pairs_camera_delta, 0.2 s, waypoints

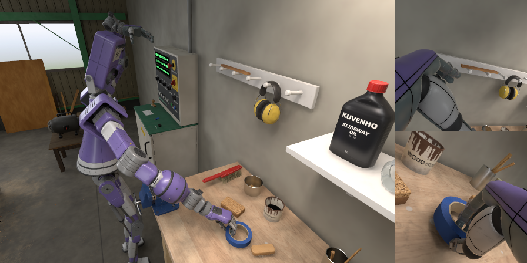R 136 429 957, 32 88 36, 91 -18 -37, 13, tips 16 32 124, 21 61 125, 4 58 125, -12 66 122. L -306 -506 1199, 50 80 -34, -85 38 -37, 96, tips 15 12 123, 21 -106 124, 4 -106 125, -13 -107 122. Camera 861, 0 -88 -47

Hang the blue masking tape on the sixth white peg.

R: position x=+0 y=-40 z=-20 rotation rx=+0.0 ry=+0.0 rz=-0.1 grip=-13 thumb thumb_x=-1 thumb_y=+14 thumb_z=-4 index index_x=+0 index_y=-7 index_z=-3 middle middle_x=+0 middle_y=-6 middle_z=-3 ring ring_x=+0 ring_y=-2 ring_z=-1 | L: position x=-1 y=+0 z=+0
